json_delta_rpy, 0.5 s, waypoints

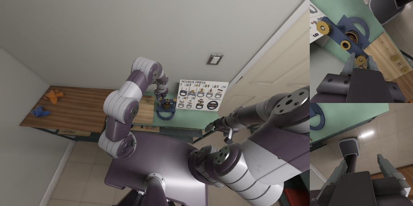R 258 -293 331, 0 0 -100, 0 -100 0, 94. L 479 77 228, 0 0 -100, -69 73 0, 38. Camera 9 15 936, 51 12 -85, 23 -97 0

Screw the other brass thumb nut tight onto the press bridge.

{"right": {"rotation": {"roll": 0.0, "pitch": -0.1, "yaw": 0.0}}, "left": {"position": {"x": 0.1, "y": -0.5, "z": 0.4}, "rotation": {"roll": -0.4, "pitch": -0.2, "yaw": 62.4}}}
